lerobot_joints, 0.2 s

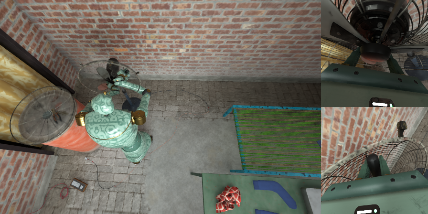R joints 72 12 -58 107 53 -138 -15, 585 -76 1203, 89 -21 -40, -44 -56 -70, 26. L joints 52 17 -65 101 36 -141 -102, 561 158 1021, 74 53 -41, 1 -63 -78, 72. Torso joints 374. Base. Camera -341 -459 2359, 40 3 -91, -1 -100 -4
{"right_j1.pos": 72.0, "right_j2.pos": 11.5, "right_j3.pos": -57.8, "right_j4.pos": 107.1, "right_j5.pos": 52.7, "right_j6.pos": -137.7, "right_j7.pos": -14.7, "right_grip.pos": 24, "left_j1.pos": 52.2, "left_j2.pos": 16.6, "left_j3.pos": -64.9, "left_j4.pos": 100.8, "left_j5.pos": 36.0, "left_j6.pos": -140.8, "left_j7.pos": -101.8, "left_grip.pos": 65, "t1.pos": 373.6, "forward.pos": 0.0, "left.pos": 0.0, "turn_left.pos": 0.0}

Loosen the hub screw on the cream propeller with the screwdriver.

{"right_j1.pos": 71.7, "right_j2.pos": 11.0, "right_j3.pos": -58.0, "right_j4.pos": 107.0, "right_j5.pos": 52.4, "right_j6.pos": -138.1, "right_j7.pos": -14.2, "right_grip.pos": 17, "left_j1.pos": 52.1, "left_j2.pos": 16.7, "left_j3.pos": -64.6, "left_j4.pos": 101.2, "left_j5.pos": 36.1, "left_j6.pos": -141.1, "left_j7.pos": -101.9, "left_grip.pos": 60, "t1.pos": 373.8, "forward.pos": 0.0, "left.pos": 0.0, "turn_left.pos": 0.0}
